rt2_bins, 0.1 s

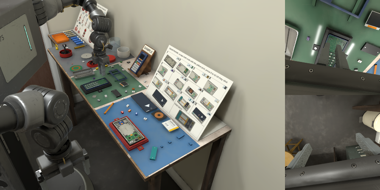R 400 -329 178, 0 0 -100, 73 69 0, 110. L 289 445 71, 0 0 -100, 75 -66 0, 15. Base. Camera 666 -714 797, -10 80 -60, 99 12 0

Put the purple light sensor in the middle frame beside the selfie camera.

0 128 128 128 128 128 128 0 112 135 126 127 128 119 213 128 128 128
